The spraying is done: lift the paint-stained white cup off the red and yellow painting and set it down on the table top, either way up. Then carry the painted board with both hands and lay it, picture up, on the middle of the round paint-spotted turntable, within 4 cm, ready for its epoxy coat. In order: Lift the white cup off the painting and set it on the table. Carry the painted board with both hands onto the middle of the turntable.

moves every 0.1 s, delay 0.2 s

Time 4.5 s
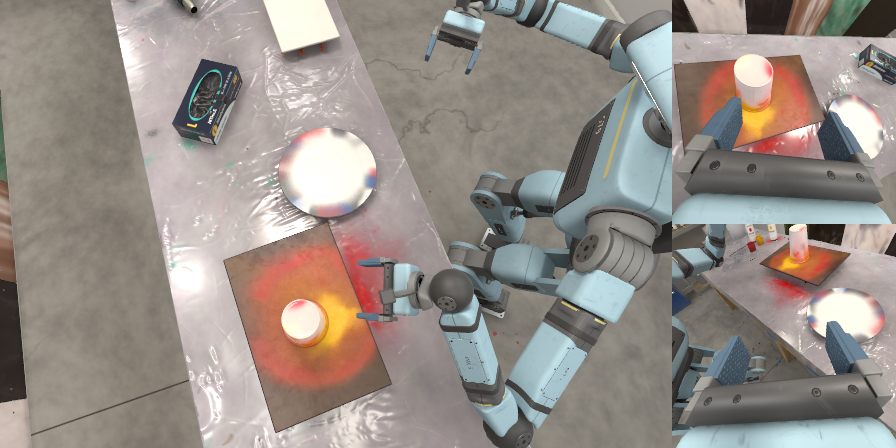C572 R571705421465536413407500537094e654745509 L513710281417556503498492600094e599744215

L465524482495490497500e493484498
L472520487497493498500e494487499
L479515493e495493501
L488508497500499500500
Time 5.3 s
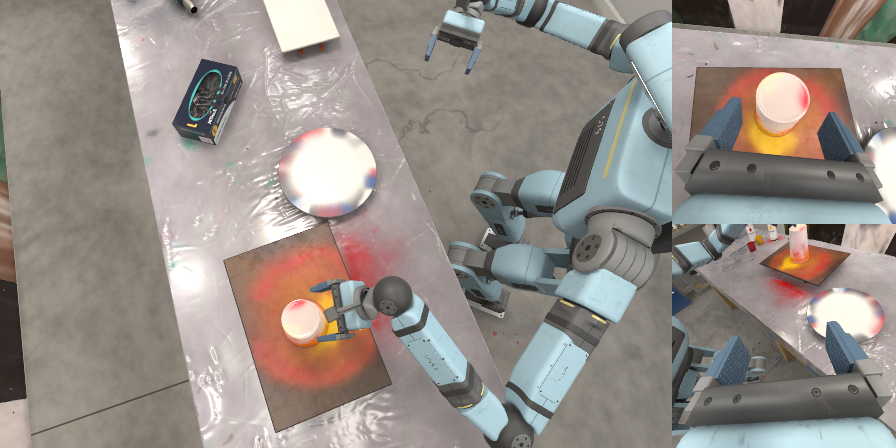C572 R571705421465536413407500537094e654745509 L494723272421559486482500598094e596737214

L487510498
L482513497
L481514497
L481514497
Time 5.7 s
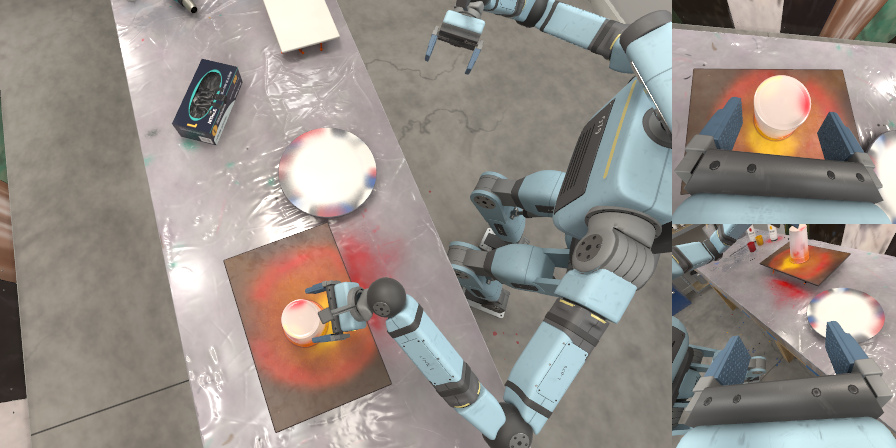C572 R570705421465536413407500537094e654745509 L490727271421559486483500598094e594737215

L482514497
L484513497
L487510497
L492505499
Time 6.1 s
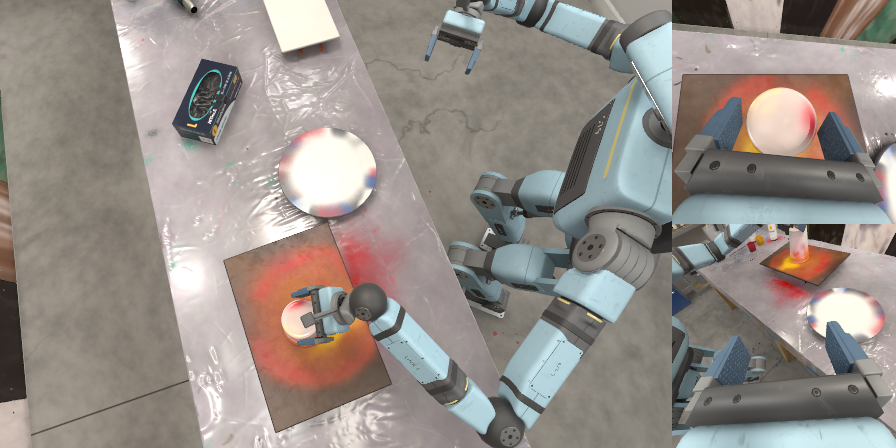C572 R570705421465536413407500537094e654745509 L482733270421560486483500598094e592740218

hold
hold
hold
L500500500500500500497
hold
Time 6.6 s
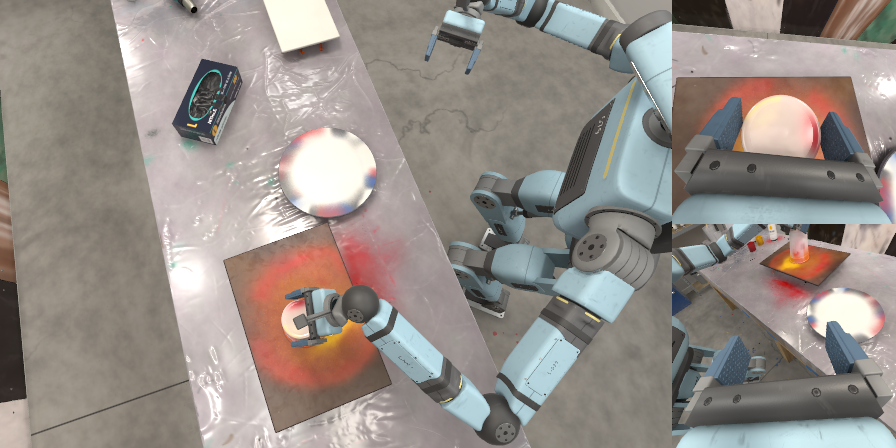C572 R571705421465536413407500537094e654745509 L480734270421559486483500598094e591741219

L500500500500500500497
hold
L500500500500500500497
hold
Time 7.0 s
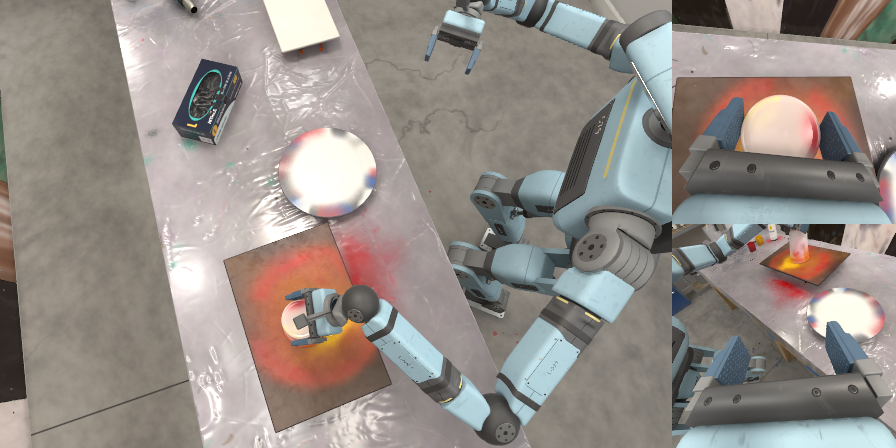C572 R571705421465536413407500537094e654745509 L480734270421559486483500598089e591741219

L500494499500499500497e498501502
L499484498500499500497e495498503
L493475493500500500497e492493503
L485471484500499500497e489491505
L476476473500498500497e488493507
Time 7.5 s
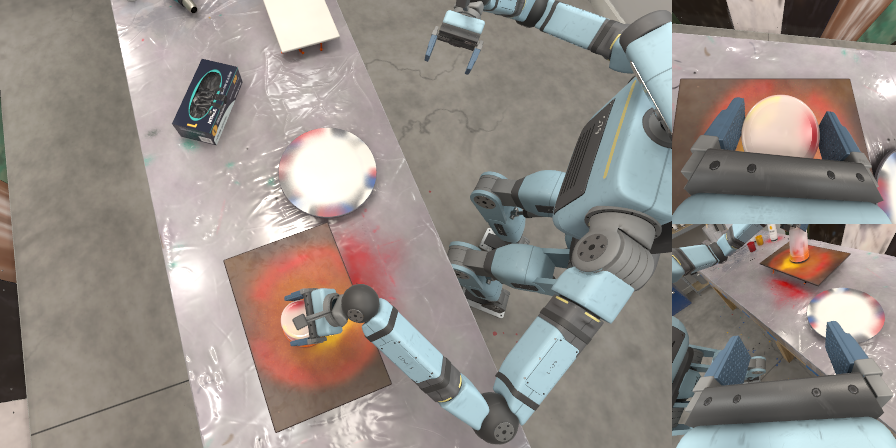C572 R570705421465536413407500537094e654745509 L479730269421559485482500598088e589740220

L468489466500498500497
L463498462500498500497
L462500460500497501497
L463500460500497501497
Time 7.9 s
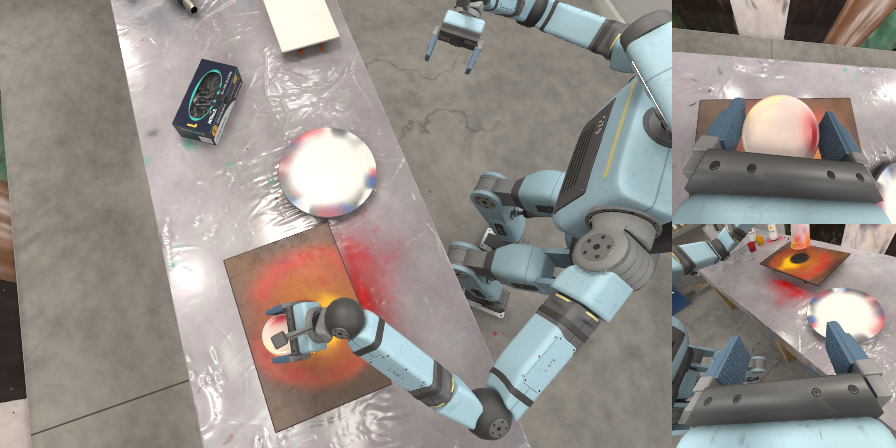C572 R571705421465536413407500537094e654745509 L467722256422560483479500598087e583738223

L464501461500497500497
L463501461500497500497
L463502460500497501497
L466508463500497501497
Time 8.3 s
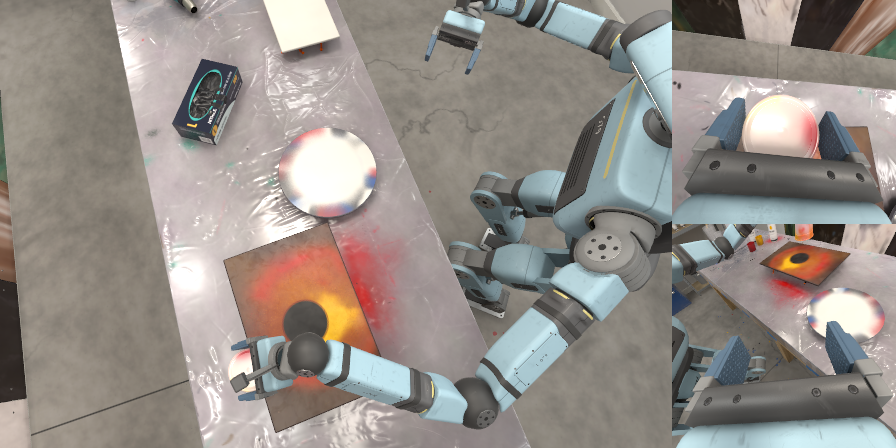C572 R571705421465536413407500537094e654745509 L451722239422560480475500597087e575736231

L470519468499497500500
L477530477499498500497
L485538485
L491537490
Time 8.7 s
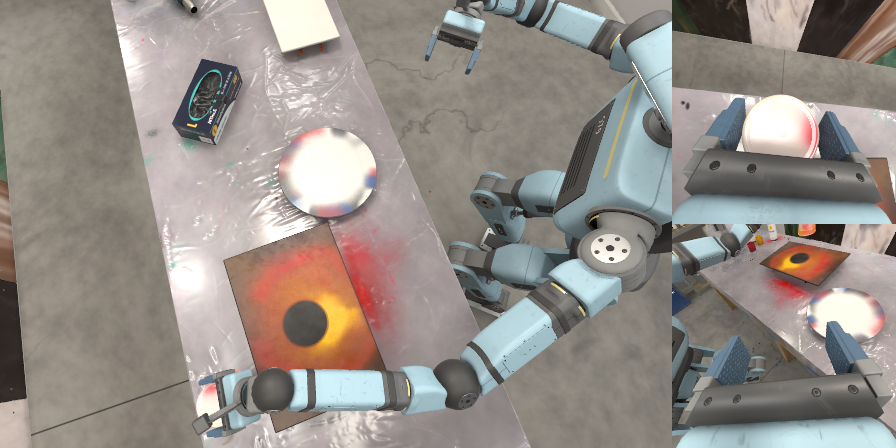C572 R571705421465536413407500537094e654745509 L437727223423560477472500596086e567733240

L494529494500500500497
L497517496
L499507499
hold
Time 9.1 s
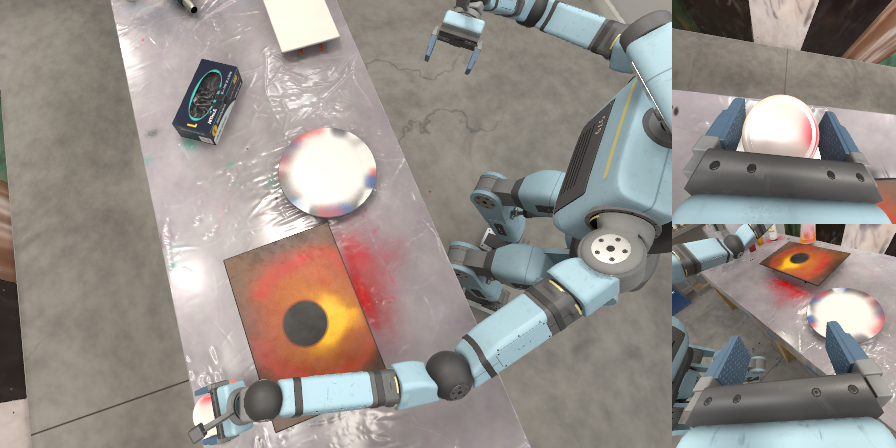C572 R570705421465536413407500537094e654745509 L433741219423560477471500596086e566736242

L500500500
hold
L500504500
L500510500
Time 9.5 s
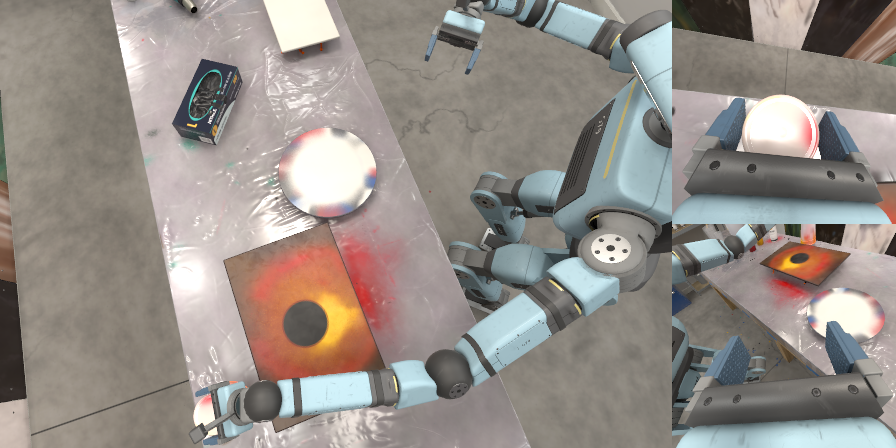C572 R570705421465536413407500537094e654745509 L433742219423560477471500596086e566736242

L500516500500500500497e502508502
L500517500e502509503
L500513500
L500505500
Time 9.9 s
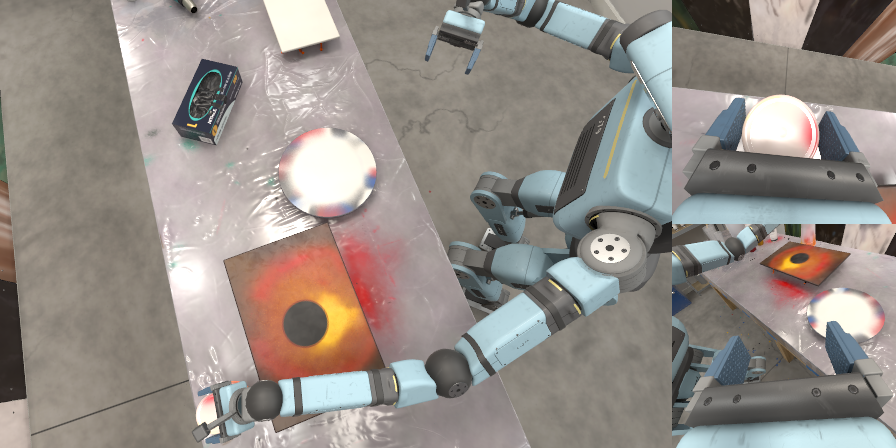C572 R570705421465536413407500537094e654745509 L433748219423560477471500596086e566739243

hold
hold
hold
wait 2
Le503497496
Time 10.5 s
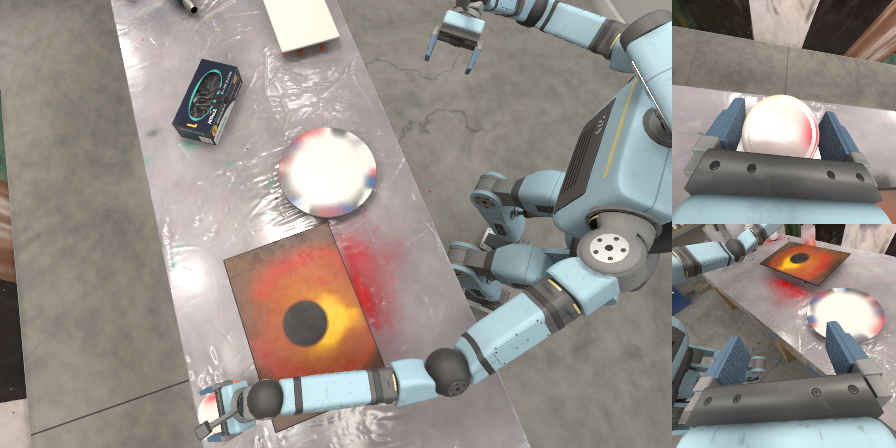C572 R571705421465536413407500537094e654745509 L433749219423560477471500596086e567739243

Le504492492
Le503488490
Le504487490
Le503486490
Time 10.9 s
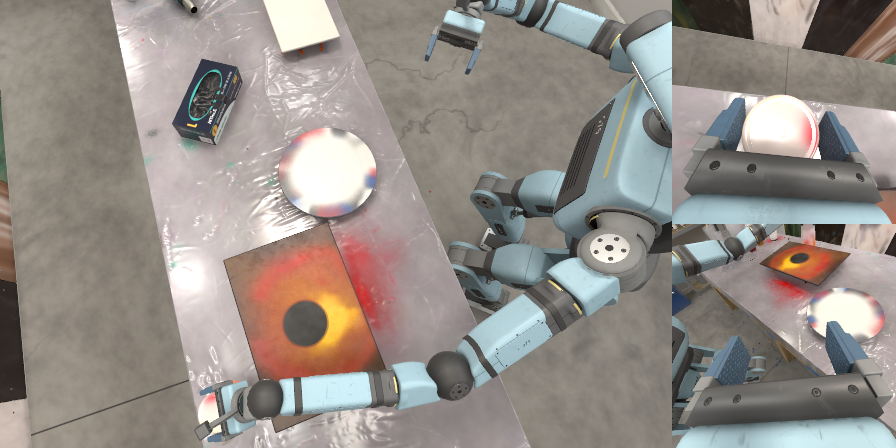C572 R571705421465536413407500537094e654745509 L433749219423560477471500596086e567736240

Le503486491
Le502485492
Le502485493
Le502486494
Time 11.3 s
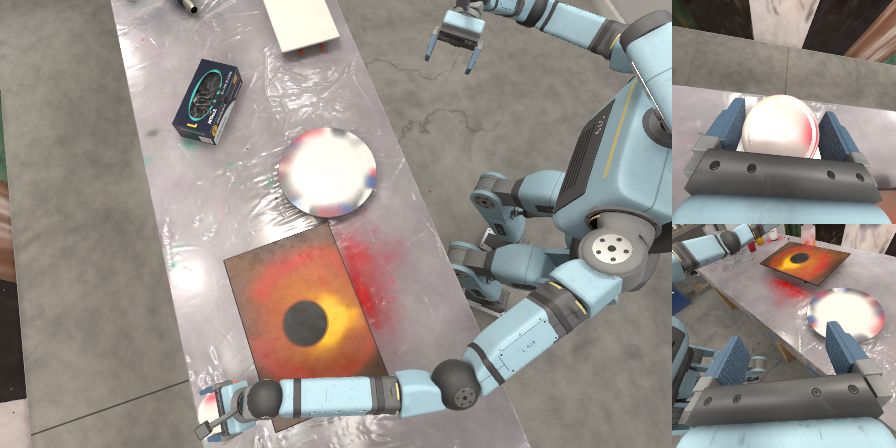C572 R571705421465536413407500537094e654745509 L433749219423560477471500596086e568730236

hold
Le500494498
hold
hold
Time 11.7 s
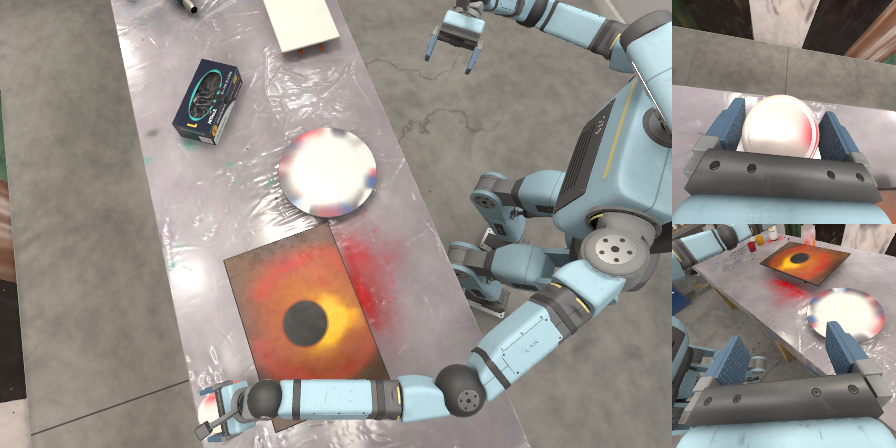C572 R571705421465536413407500537094e654745509 L433749219423560477471500596086e569725234

R500500500500500500460 L500500500500500500508
R500500500500500500460
R500500500500500500460
R500500500500500500465
hold
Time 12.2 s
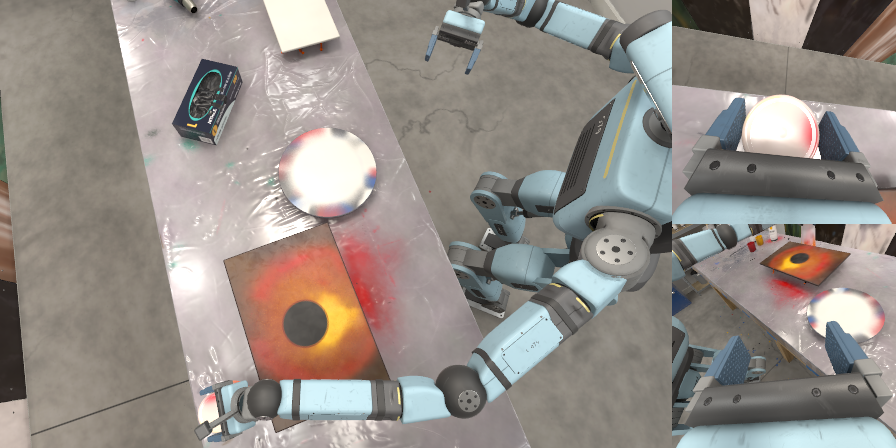C572 R571705421465536413407500537073e654745509 L433749219423560477471500596094e569725234

hold
hold
R497502495499502498500 L503494501
R492506487498504495500 L508485502
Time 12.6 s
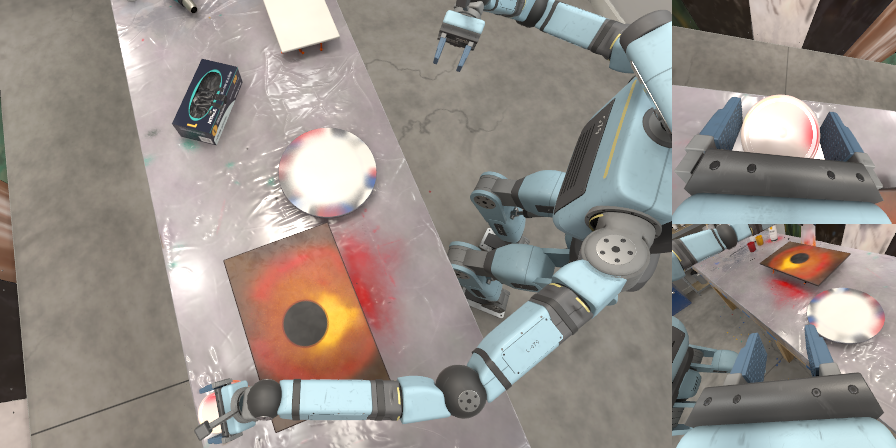C572 R571705421465536413407500537049e654745509 L433749219423560477471500596094e569725234

R486510476496507490500 L519479500503500502500
R480514468494510486500 L531479499508500505500
R477517461493512484500 L541486495513499508500
R476518458493514483500 L548494491518499510500
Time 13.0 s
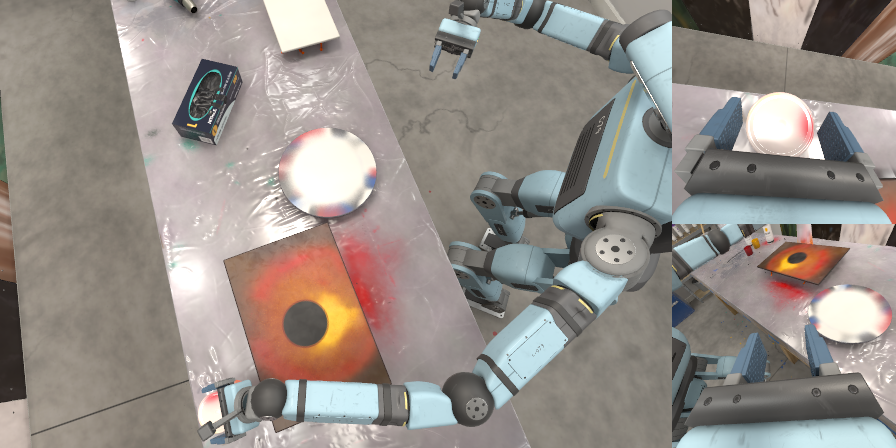C572 R566708414462536415411513544049e648745505 L439743220422558479471496596094e578722224

R475518459493514483500 L550500490520500511500
R476518461492513484500 L550503491520500512500
R477518463493513484500 L548505491520500510500
R478516465494512485500 L544506491520502508500
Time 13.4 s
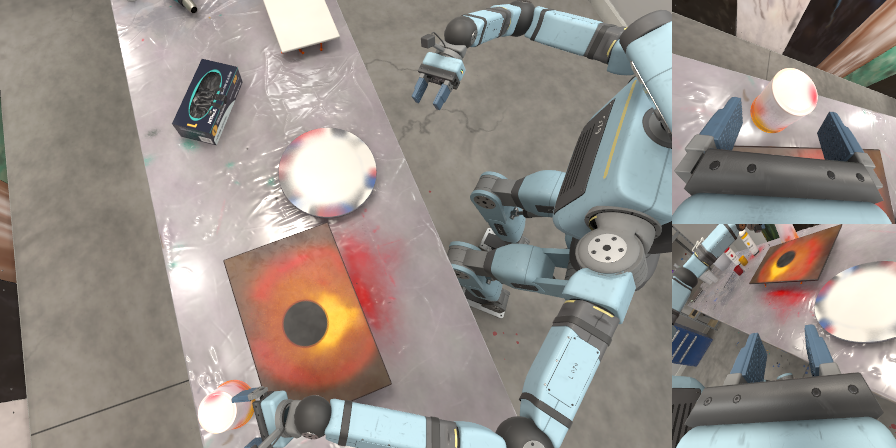C572 R555716395455538419428539558049e638745495 L460740216413549491473467590094e602705206

R481514469494510487500 L539506492518502507500
R484513473495509489500 L534507493515502506500
R486513476496508490500 L531507494514503505500
R483516474495509489500 L534509494517504504500
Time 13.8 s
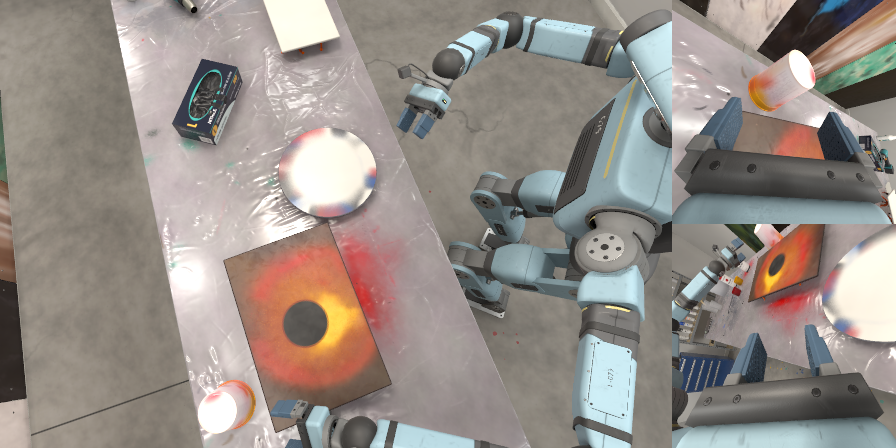C572 R547723381451541423449558563049e629745484 L478743213407538505480441578094e618696200

R480521469494510487500 L540512493520506504500
R479528465494510487500 L542514493522509504500
R479534466495510488500 L541516494523511502500
R480539470496509489500 L535517498522513499500
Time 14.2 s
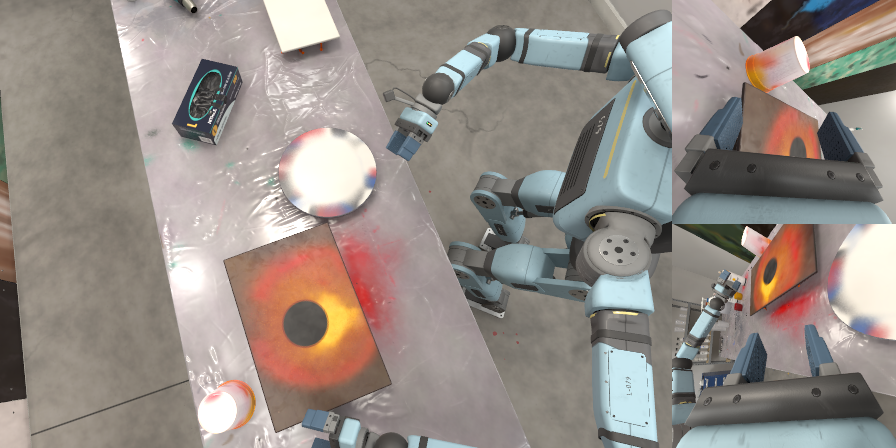C572 R539731368448544427469571564049e623748470 L494746210406527520490421560094e633697197

R482543473496508490500 L529517502521514497500
R484544477497506492500 L522517505520515496500
R486542480497505494500 L516517506518515495500
R489534485498504496500 L509514507514513495500
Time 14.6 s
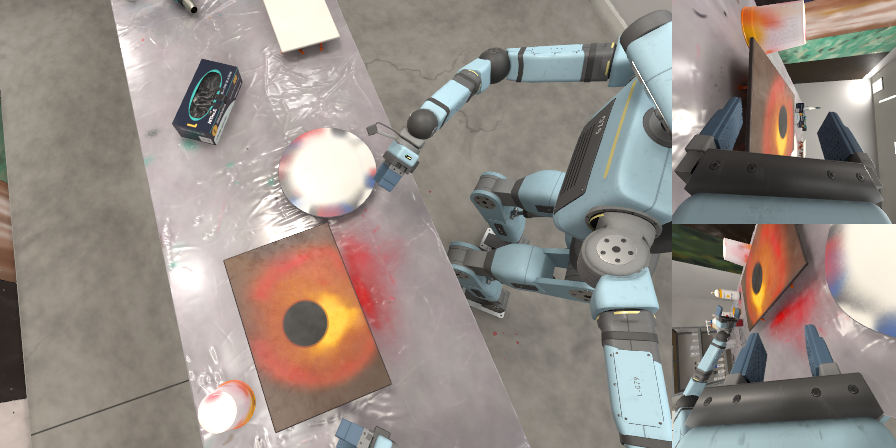C572 R531748355447548430490578562049e621755456 L509754210413517545498405532094e633692197

R492524489499503497500 L505511506509509495500
R496513494 L503505504505505497500
hold
R500500500500500500500
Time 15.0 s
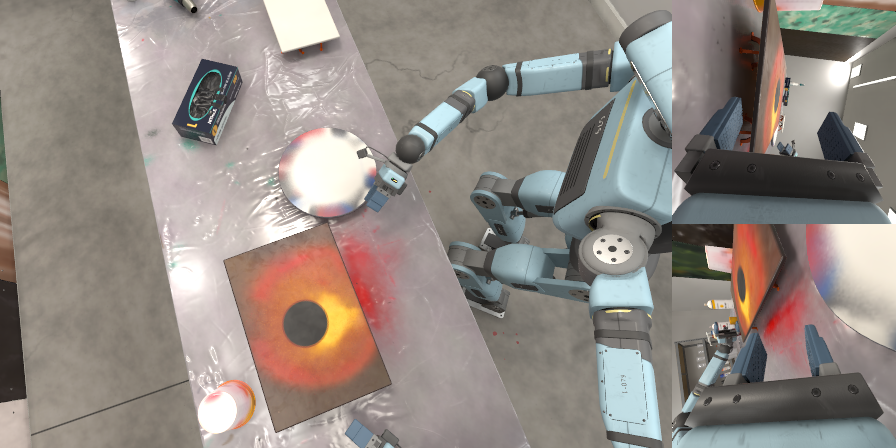C572 R526761348447550432498580560049e621759449 L513759213423513562495401513094e628693198

L500500500
R500500500 L500501500500500500460
L497508502500500500460
L494517505500500500460
